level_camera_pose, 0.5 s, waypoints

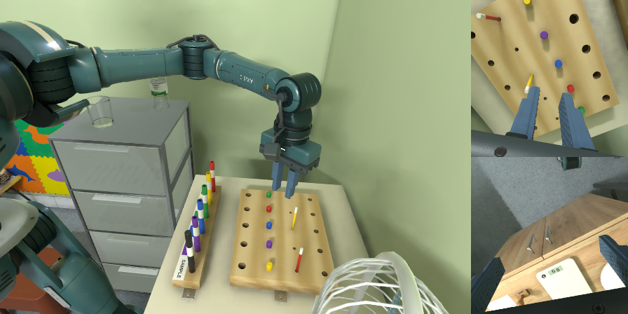R -314 171 -75, 0 100 0, 38 0 92, 110. L 108 365 447, -1 100 -1, -70 0 71, 24. Base. Camera 483, 1 54 84, 100 -2 0
R422543231500600500538500592110 L527591362499600499430500571024 B500500500

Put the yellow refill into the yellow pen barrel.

L536598360500600500430500572024
